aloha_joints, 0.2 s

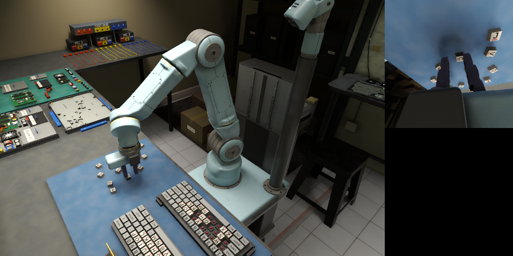R joints 16 10 7 121 -17 58 -106, 431 -66 906, -1 1 -100, 99 -14 -1, 24. Torso joints 376. Camera 672 555 1508, -52 -65 -56, -79 62 1
[0.284, 0.176, 0.121, 2.107, -0.293, 1.018, -1.852, 0.33, 0.376]

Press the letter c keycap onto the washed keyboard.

[0.311, 0.200, 0.102, 2.102, -0.288, 0.986, -1.876, 0.33, 0.376]
